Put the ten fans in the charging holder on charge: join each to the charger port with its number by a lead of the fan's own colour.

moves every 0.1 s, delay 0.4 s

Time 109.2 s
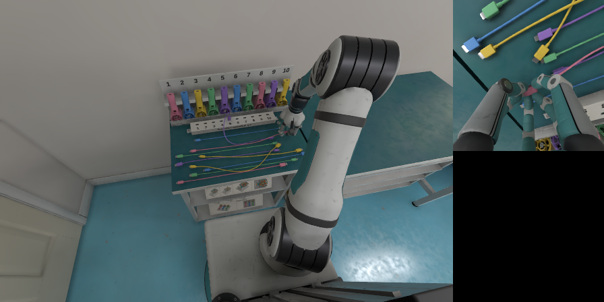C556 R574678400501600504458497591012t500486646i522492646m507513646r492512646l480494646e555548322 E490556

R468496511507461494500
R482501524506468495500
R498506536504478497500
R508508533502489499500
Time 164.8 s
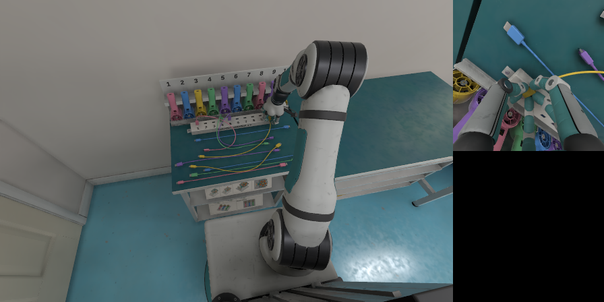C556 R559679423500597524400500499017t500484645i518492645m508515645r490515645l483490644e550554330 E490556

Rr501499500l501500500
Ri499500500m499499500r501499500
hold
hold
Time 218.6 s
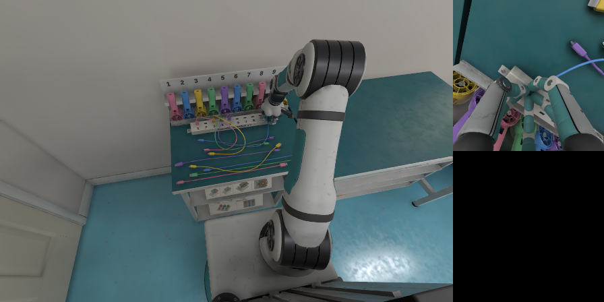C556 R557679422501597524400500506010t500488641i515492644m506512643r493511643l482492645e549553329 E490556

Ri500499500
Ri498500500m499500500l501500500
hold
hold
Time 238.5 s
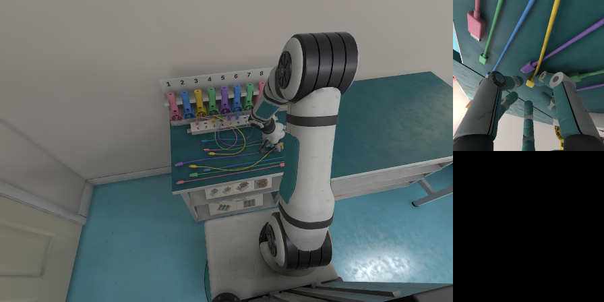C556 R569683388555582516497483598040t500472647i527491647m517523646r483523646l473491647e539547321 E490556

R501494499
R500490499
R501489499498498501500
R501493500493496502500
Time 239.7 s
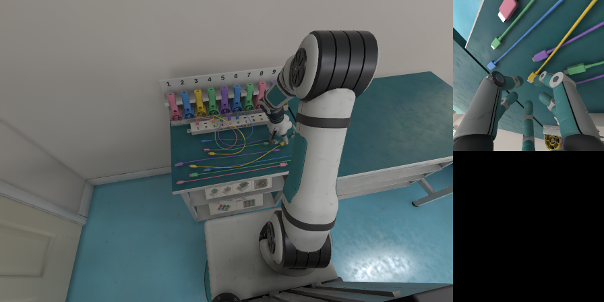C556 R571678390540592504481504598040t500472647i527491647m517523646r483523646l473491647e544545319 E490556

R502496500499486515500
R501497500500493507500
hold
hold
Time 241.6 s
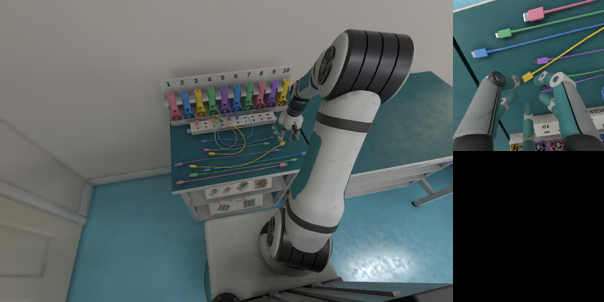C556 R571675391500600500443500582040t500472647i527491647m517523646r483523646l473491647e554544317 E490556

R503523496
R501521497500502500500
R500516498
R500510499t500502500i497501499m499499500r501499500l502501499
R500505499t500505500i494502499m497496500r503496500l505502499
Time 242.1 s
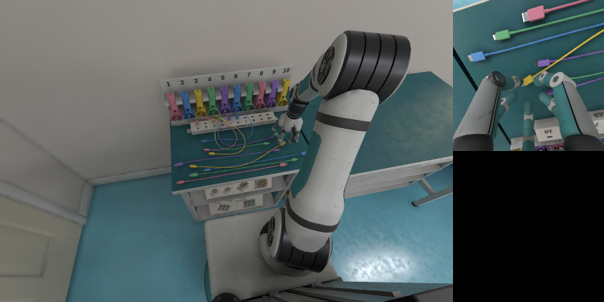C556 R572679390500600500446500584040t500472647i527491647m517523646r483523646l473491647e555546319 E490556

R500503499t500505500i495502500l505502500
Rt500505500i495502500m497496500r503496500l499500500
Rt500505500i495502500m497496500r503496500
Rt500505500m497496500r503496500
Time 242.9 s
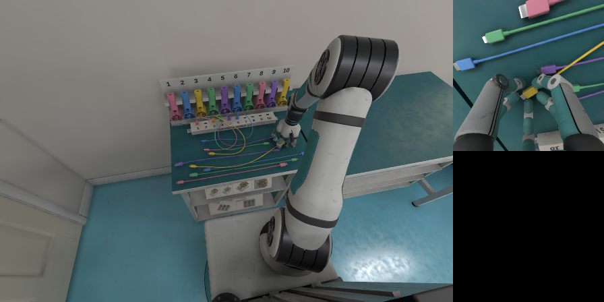C556 R572687390500600500447500585029t500478647i522493647m513519646r487519646l475492646e556549323 E490556

Rt500505500
Rt500505500m501500500
R501503500t500503498i495502498m498496498r502496498l504501499
Rt500508495i487504494m493489494r507489494l511504495
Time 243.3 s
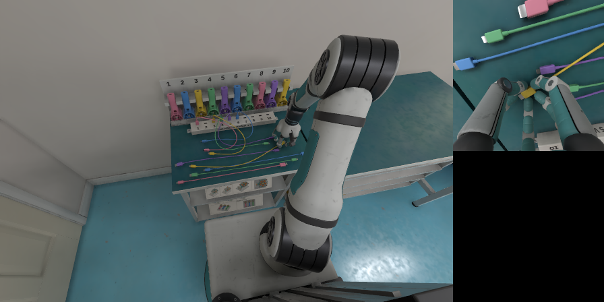C556 R572687390500600500447500585021t500484647i519493647m511516647r488516647l473491647e556549323 E490556

Rt500512492i481506489m489483489r511483489l518506491
R500500499t500514492i480507488m488482489r512482489l518506491
R501496499l512506494
R504488502501497500500
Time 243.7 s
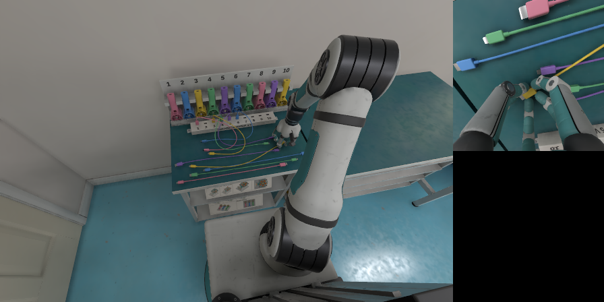C556 R572687389500600499447500585020t500488647i519494647m512517647r488518647l474491646e556549323 E490556

R507481507501493500500
R501479517501481500500
R492480526502469499500
R479484525506464498500
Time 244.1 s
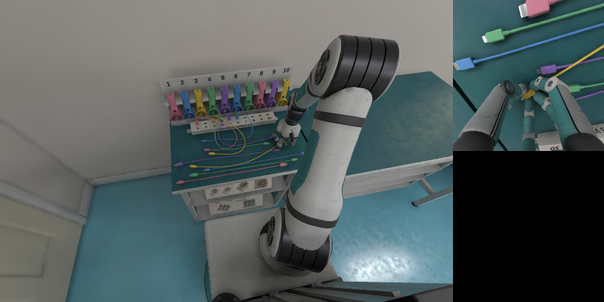C556 R572687389500600500447500585015t500489646i517494646m509515646r490516646l482492643e556549323 E490556

R468487519509463497500
R459489515511464496500
R457492517511465496500
R467498527510472496500
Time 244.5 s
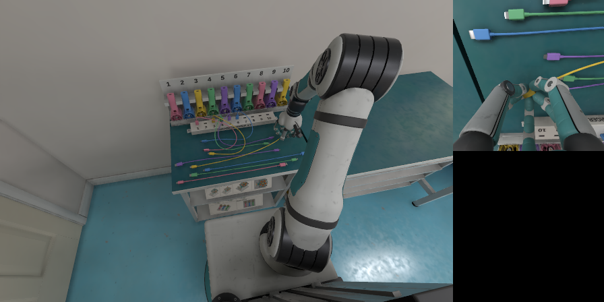C556 R572679397500600502426499567014t500489646i516494646m508515646r491515646l483491643e555548322 E490556

R482504536508480497500
R495507532504489499500
R503506523
R504503511
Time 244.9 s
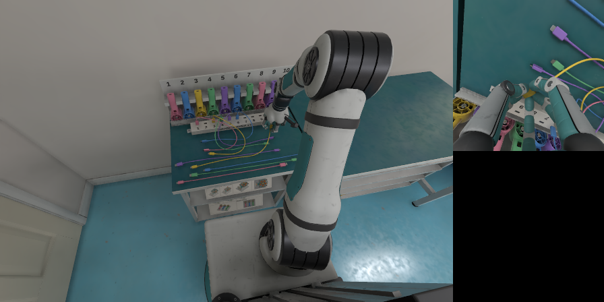C556 R556674406501599517402498517014t500489646i516494646m508515646r491515646l483491643e548545319 E490556

hold
hold
hold
hold
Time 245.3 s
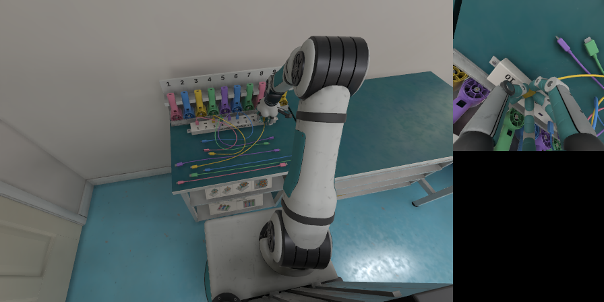C556 R551676419500597524400501498014t500489646i516494646m508515646r491515646l483491643e547550326 E490556

R501502503
R501505505
R501505503
R500503501m491484489
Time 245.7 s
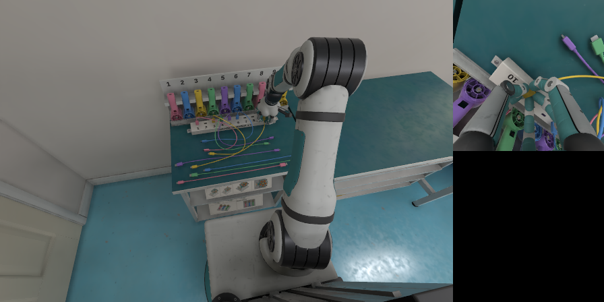C556 R551677420500597524400500498014t500489646i516494646m508515646r491515646l483491643e547551327 E490556

Rt500506495i489504493m495490493r505489493l505505497
Rt500492499i502500498m504501498r497500498l495502501
R501499499t500482501i511497501m509508501r492508500l489500503
Rt500484501i514497502m510510502r491510501l488500504
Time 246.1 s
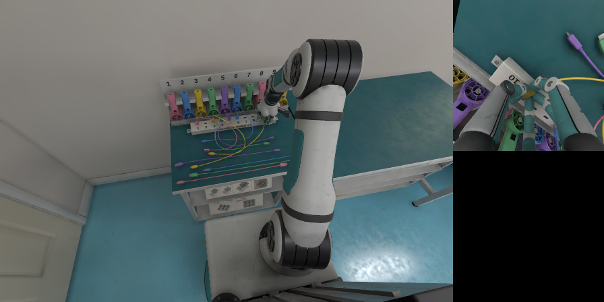C556 R552679422500597524400500498014t500489646i516494646m508515646r491515646l483491643e547552328 E490556

Rt500488501i513498502m509510502r492510502l489499503
Ri506499501m504504501r496505501l495499501
Rt500498500i501500500m502503501r499501500l499499500
Rm500500501r501499500l501500500
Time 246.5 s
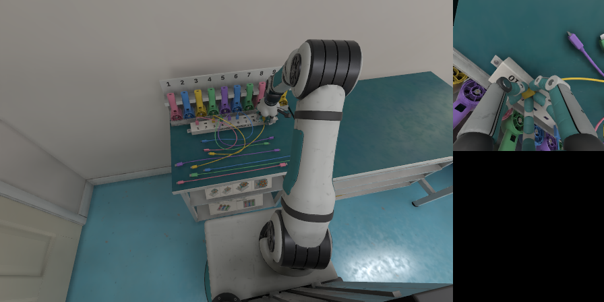C556 R552679422500597524400500498023t500481646i518493644m510517644r489517645l480492644e547553329 E490556

hold
hold
hold
hold
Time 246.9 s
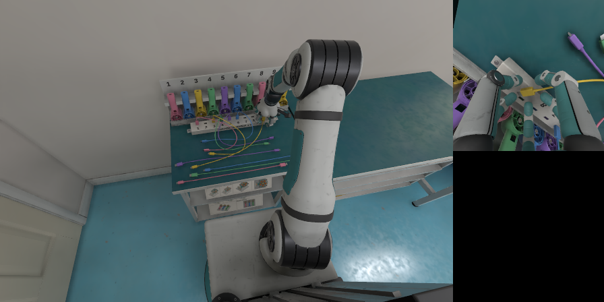C556 R552679422500597524400500498045t500469647i529491647m518525647r482525647l471491647e547553329 E490556

hold
R500497499
R500491499
R501484498
R502478494
R502476491
R501484493
hold
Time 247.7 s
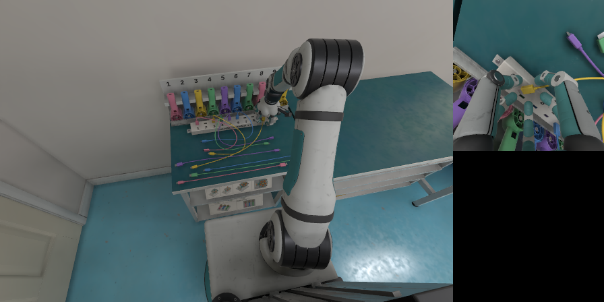C556 R552677422500597524400500498044t500469647i529491647m518525647r482524647l471491647e547552328 E490556

hold
R501499500
hold
hold
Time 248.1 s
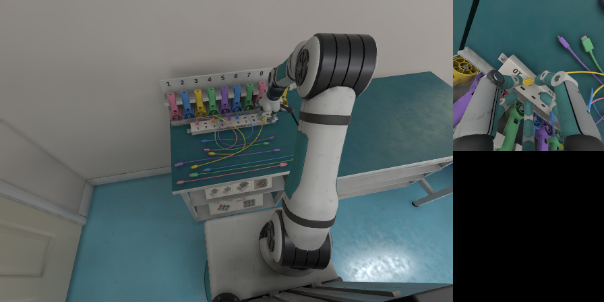C556 R552669419500597524400500498044t500469647i529491647m518525647r482524647l471491647e547547323 E490556

hold
R500502503496506502500t500501500i499500500m498498499r501499500l502501500
R499505507491513503500t500504499i494502498m495494497r504495498l507502498
R499510511486518502500t500501500i499500500m499499500r501499500l501500500
R499513512484520502500t500502499i497501499m498497499r502497499l504501499
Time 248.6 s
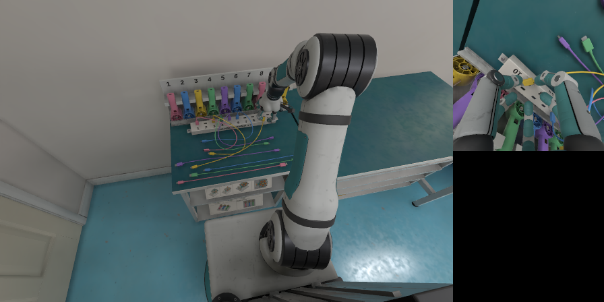C556 R552669419500597524400500498044t500469647i529491647m518525647r482524647l471491647e547547323 E490556

R500515508488514501500t500500501i501499501m502502501r499501501l498499501
R500516503495507500500
R500513500499502500500
R500509500t500502500i499501500m499499500r500499500l502501500
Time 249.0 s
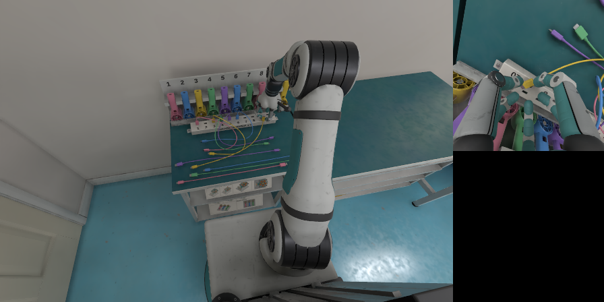C556 R552673423500600508402498520038t500472646i526492646m515522646r484522646l475492646e547553330 E490556

R500505499t500505500i496502500m497496500r503496500l505502500
R500503499t500506500i495502500
Rt500505500m497496500r503496500l505502500
Rt500499500i495501500m497496500r503496500l505502500
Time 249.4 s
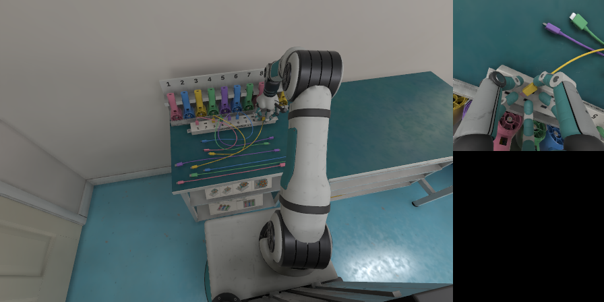C556 R552679424500600500404500529040t500472647i527491647m517523646r484522647l474491647e547562337 E490556

Rt500498500i495502500m497496500r503496500l505502500
Ri499500500m497496500r500499500l500501500
Rt500503499i495502497m498497498r502497498l504502498
Rt500509496i488505493m494491494r507491494l511504494
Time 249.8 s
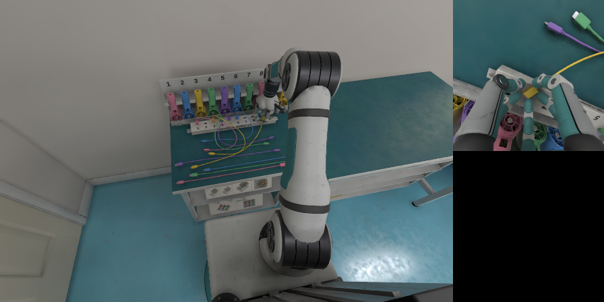C556 R552680425500600501404500529029t500478647i523493647m513519646r487518647l479493647e547562338 E490556

Rt500514494i481507490m490486490r511485490l518507490
Rt500512494i480508489m489485490r512484489l518508489
hold
Rr512485490
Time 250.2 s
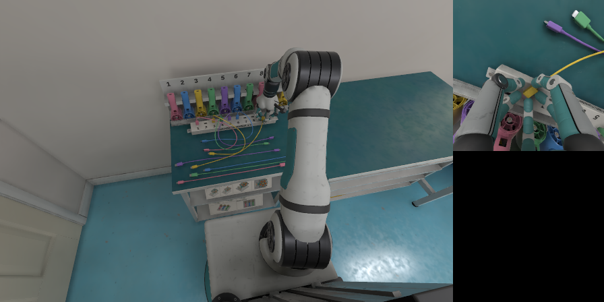C556 R551679425500600501404500529026t500477646i521492647m512516646r487517647l481493647e547562338 E490556

hold
R501501498
R501499498
R501497497
R501496496504495500500t500503499
R501495494508490500500
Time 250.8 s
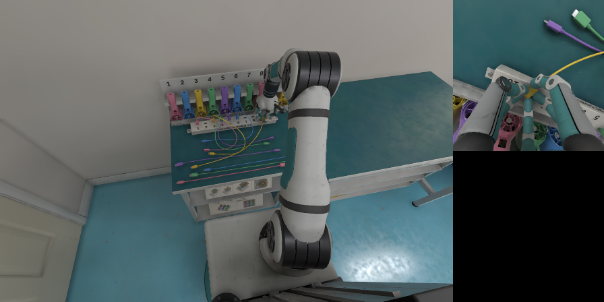C556 R551680425500600501404500529015t500488641i520491646m509514645r489515645l484492645e547562338 E490556

R501494491512486499500i480510488
R501494490514483498500m491487491r511485490l517509490
R501495491512485498500t500502499i484510490
R501496493509489498500l515510490
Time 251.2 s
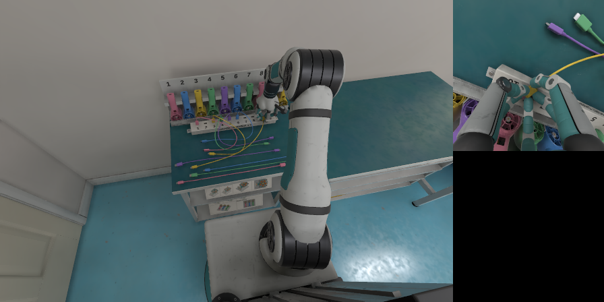C556 R551679424500600504403499524013t500490641i520490647m509513644r489514645l484491645e547561336 E490556

hold
hold
Rm494490493
hold
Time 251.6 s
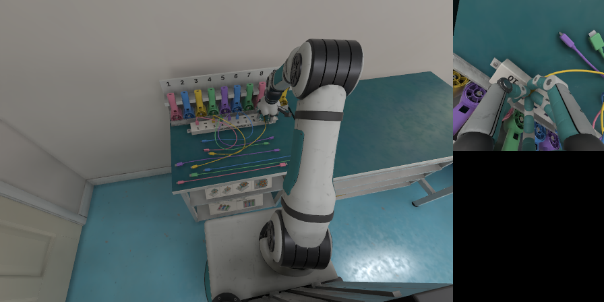C556 R552677421499598522400499502008t500491640i515489645m506510643r492513644l486491645e547552328 E490556

hold
hold
hold
R500499499500499500500
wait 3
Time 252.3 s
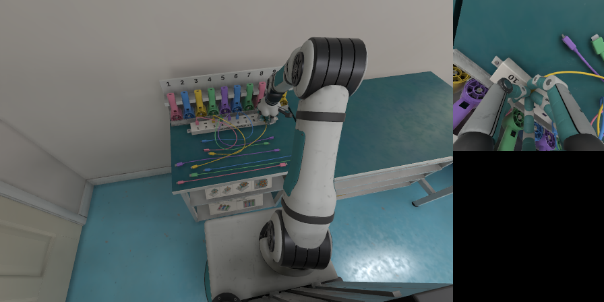C556 R552677420500597524400500499007t500492640i515489645m506510643r492513644l486491645e547551327 E490556

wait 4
R501503503
R501506505
R501505503
R501503501t500499500i484509490l515509490
Rt500495502i490507494m498495497r504492495l509507494
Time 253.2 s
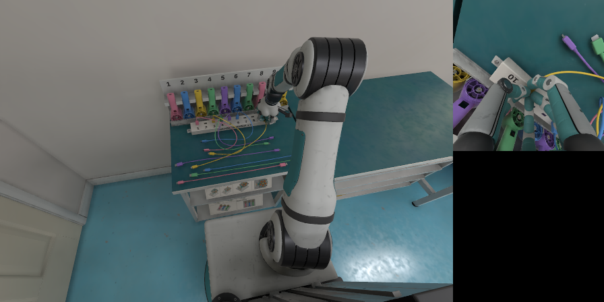C556 R552677420499597524400500498007t500492640i515489645m506510643r492513644l486491645e547551327 E490556

Rt500485505i503503499m506506502r496503500l496502499
Rt500481506i511500501m511513504r491511502l487499501
R500503500t500483505i513499502m512515504r490512503l484499502
Ri515500502r491510502l484499502
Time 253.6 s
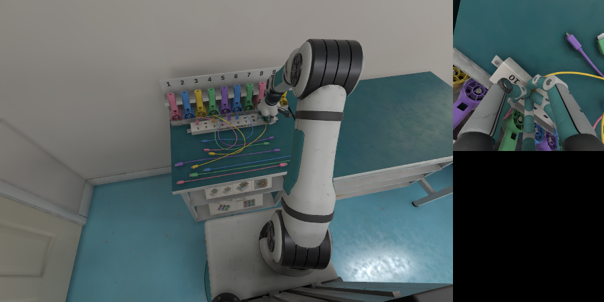C556 R552678422499597524400500499007t500492640i515489645m506510643r492513644l486491645e547552329 E490556

Ri507501501m505506502r496504501l493500501
Ri502502500m503504501r499501500l499500500
Rm503503501
Ri499500500m503503501
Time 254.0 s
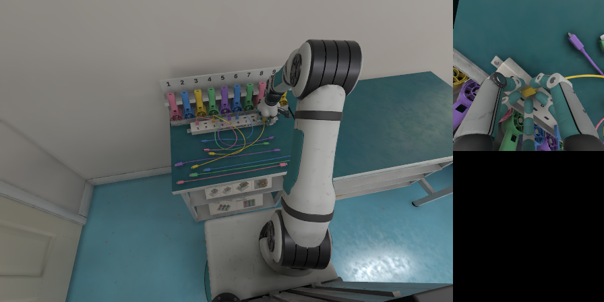C556 R552679422499597524400500499034t500474646i523489646m514519645r485521646l477491646e547553329 E490556

Rm502502501
Rm499500500
Rm499499500
hold
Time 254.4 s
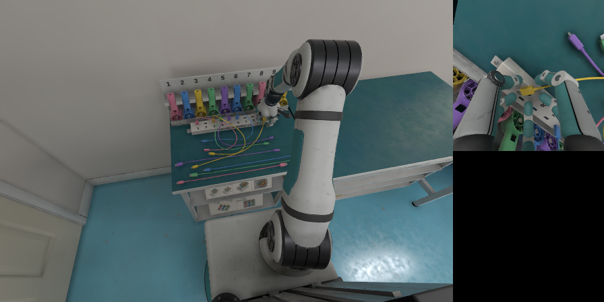C556 R552679422499597524400500498044t500470647i529491646m517524646r482525647l471491646e547553329 E490556

R501496499
R501491499
R501485499
R501479495
R502476491
R502483493
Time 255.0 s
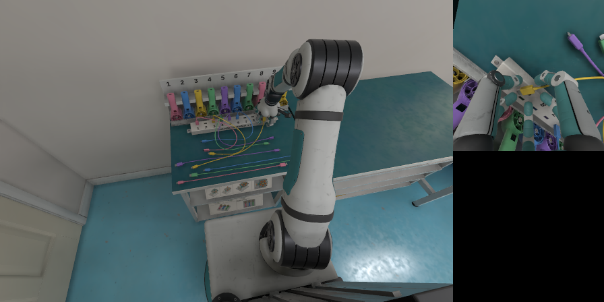C556 R552678422499597524400500498045t500470647i529490646m518525647r482525647l471491646e547552328 E490556

R501494497
hold
hold
hold
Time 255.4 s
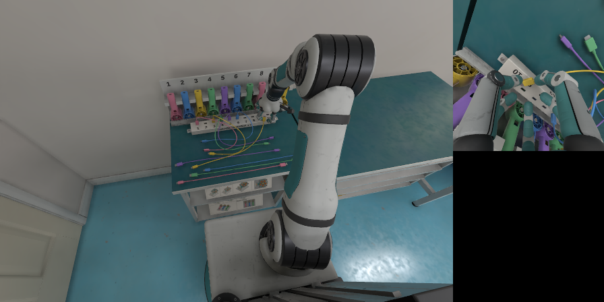C556 R552669420499597525400500498045t500470647i529490646m518525647r482525647l471491646e547548324 E490556

R500502497507499501500t500502500i499500500m499499500r501499500l501500500
R499506496515498501500t500504500i496501500m497496500r503496500l504501500
R499509495521498497500t500504498i496502498m497496498r503496498l504501498
R499511495525498494500t500502500i500501500m500499500r501499500l501500500
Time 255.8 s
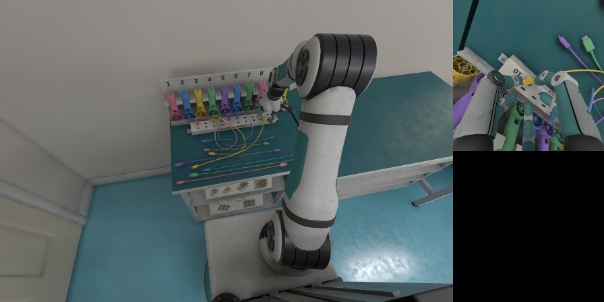C556 R552669420499597524400500498045t500470647i529490646m518525647r482525647l471491646e547548323 E490556

R498514496526498491500t500501500i498501500m499499500r501499500l501501500
R499516498525498489500t500503499i496501499m497496499r503497499l503501499
R499515500520499489500t500501500i500500501m499499500r501499500l500500501
R499511501514499490500t500502499i499500499m499498499r501498499l502500499
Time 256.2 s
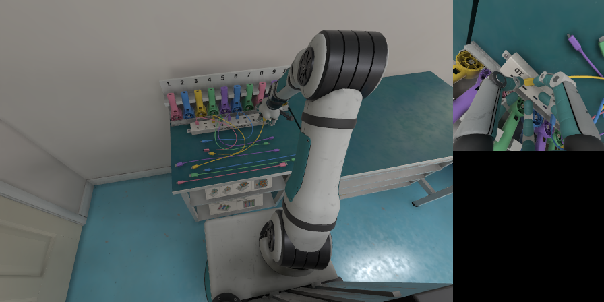C556 R552672419501589547400503496037t500474646i526492645m515521646r484522646l474491645e547545319 E490556

R500510500508500493500t500505499i494502498m497495498r503495498l506502498
R501511499t500499501i500500501m503503503r499501501l500500501
R501511501m507505504
R501509501t500498501m509507506r498502502
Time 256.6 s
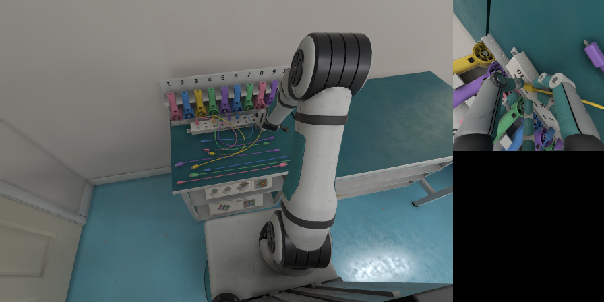C556 R551678420511568572402520497032t500475646i524492646m513519645r486520646l475492646e544547322 E490556

R501508502501500500500i499500500m509507506r500500501l500501500
R501504503503500499500t500505498i494502497m502500501r505497498l506502497
R501502503504500499500t500506498i492502497m496496498r508496497l508503497
R501501504504500499500i494502497m495496498
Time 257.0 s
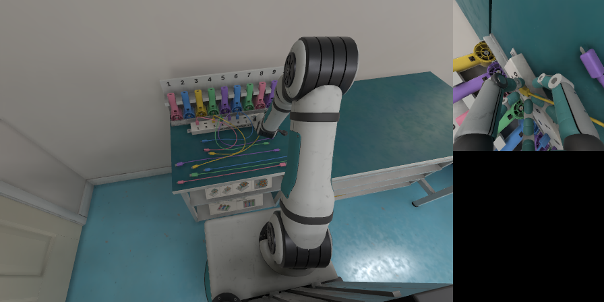C556 R551681420514564576403524498026t500475647i524492646m506513640r485520646l476492646e543550327 E490556

R502500505505500499500
R502500505505500499500r506499498l501500499
R503499506505501499500
R503499507505501500500
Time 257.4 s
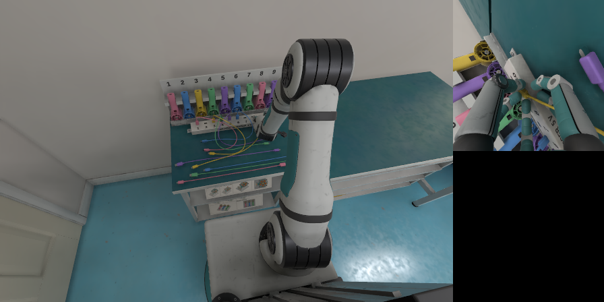C556 R551682420514560579403525499028t500479645i518494644m515518645r483516645l481494644e543552329 E490556

R503499507504501500500
hold
R503499508
hold
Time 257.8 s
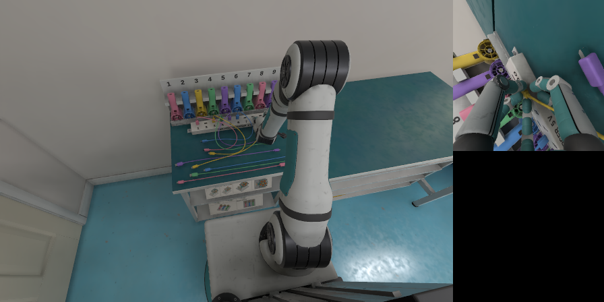C556 R551682420515555582404526500026t500481644i517495643m516517645r486515644l483494643e543553330 E490556

R501500500500500500500
hold
hold
hold
hold
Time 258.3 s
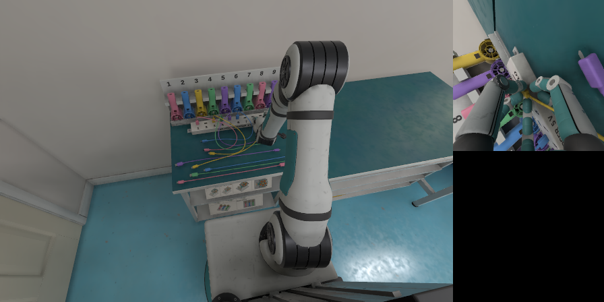C556 R551682420515554583403526500026t500481644i517495643m517518645r487515644l483494643e543554331 E490556

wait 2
R502500506501501500500
R503500510502501500500
R504500510
R504499509
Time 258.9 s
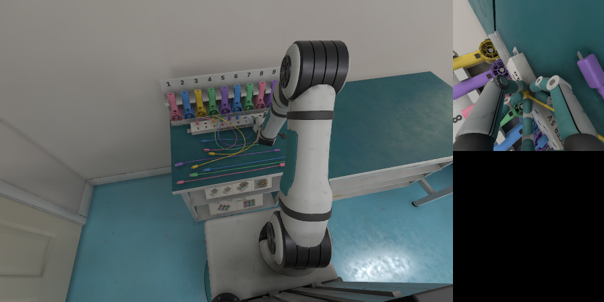C556 R551682419515554583404526500023t500481644i517495643m513514644r487515644l483494643e543553330 E490556

R502498508t500501500i498501500m494501501r503498500l502501500
R501497507t500501500i497501499m493500500r504497499l503501499
R501496507t500502499i496501498m492499499r504496498l504501498
R501494507t500503499i495501498m490498498r504496498l505502498
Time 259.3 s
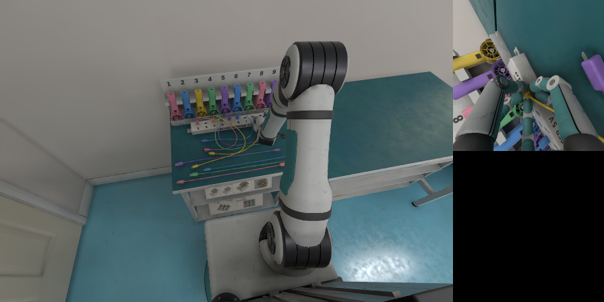C556 R552682421515553583404526501021t500482644i517495643m516512643r488515643l483494643e543554331 E490556

R501491507t500504498i494502498m489497497r504495497l505502498
R501490506t500504498i494502497m487497496r504495497l505502498
R501491505t500505498i494503497m486497497r504494497l505501498
R500494505m486499497
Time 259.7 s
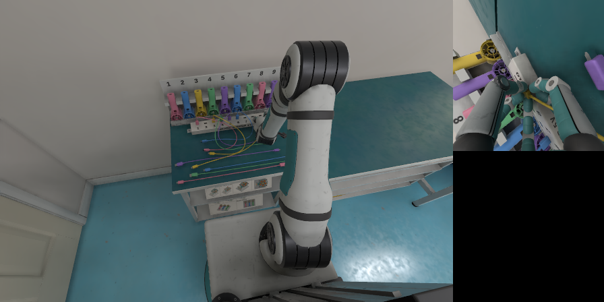C556 R552681421515554583404527501019t500483644i514495642m517511643r491512643l486495642e543553330 E490556

Rm487500498r503493496
hold
Rl504500498
Rr502493496
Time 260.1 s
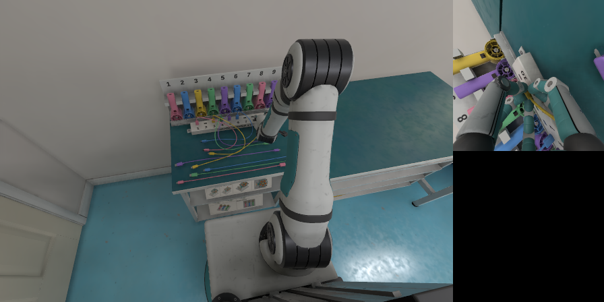C556 R552679421516554583404527501015t500485643i512495642m517507642r492512643l488497642e543552329 E490556

hold
Rm486501497
R500497505500500501500i495504497r502493496
R501494502493498503500
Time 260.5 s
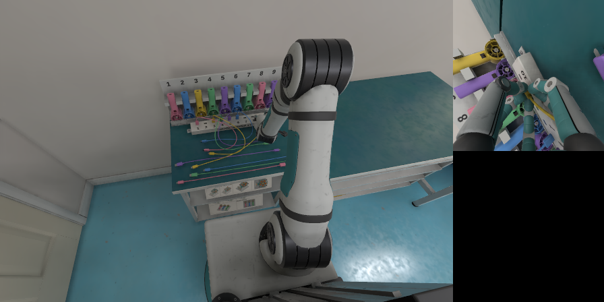C556 R552679421516554583404527501015t500485644i512495642m516507642r493512643l489496642e543552329 E490556

R502491498485495504500m487501498r501492496
R504492493477493503500m494496497
R505492490474492502500t500505497i494501497r506494496l506502497
R505493493477493501500m497495497
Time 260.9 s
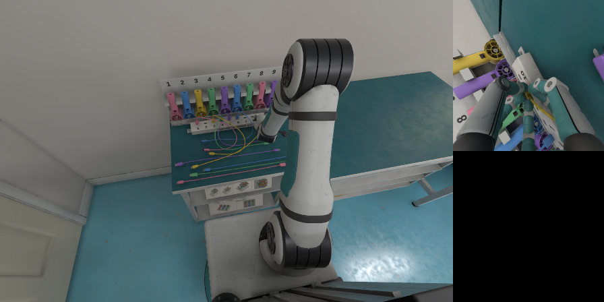C556 R552679421515556582403526500014t500485644i512495642m515507642r492512643l489496642e543552328 E490556

R503496496483494501500
R501498498486495501500
R501498499487495501500t500503499i498500499m499499499r503497498l502501499
R501499499485494500500t500502500i499500500m499499500
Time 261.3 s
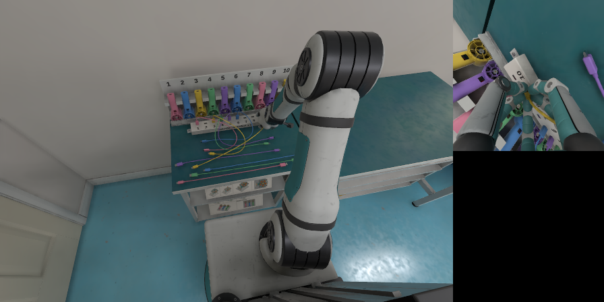C556 R553676418505580560403519483011t500485644i511497642m507509642r491511643l488496642e546545320 E490556

R500500500479492500500
R501501503474490499500t500504499i497501499m498497499r503496498l503501499
R501502503475490498500t500505497i494502497m496496497r504494496l505502497
R500501502480491497500t500507496i493502496m495494496r506492495l507502496
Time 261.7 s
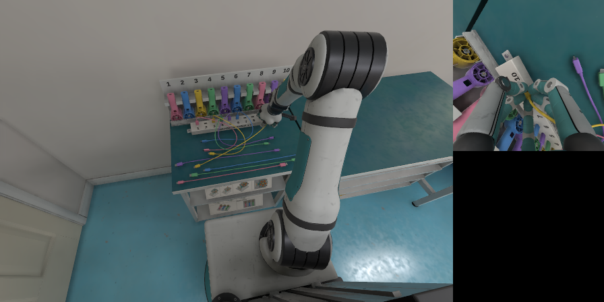C556 R554676416500591542405513471012t500485644i512496642m507510642r491512643l488496643e547545320 E490556

R500500504488495498500t500506497i494502497m496496497r505493496l506502497
R499500507t500503499i497501499m498498499r504495498l503501499
R499499508
R499499508t500504498l504501498
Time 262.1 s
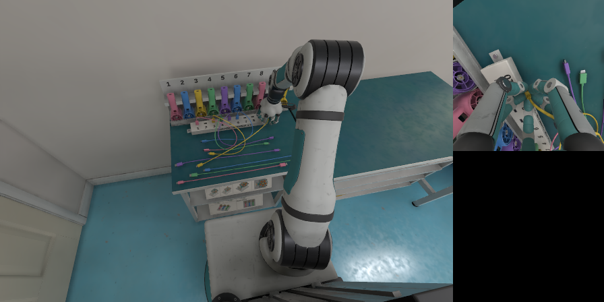C556 R553678416499600507411502455011t500485644i511497643m507510643r491512643l488496643e548553329 E490556

R499499507i496501498m498497498
R499499506t500505498
Rt500506497i495501498m497496498r504493496l506502497
Rt500507497i493502497m496494497r505492495l507502496
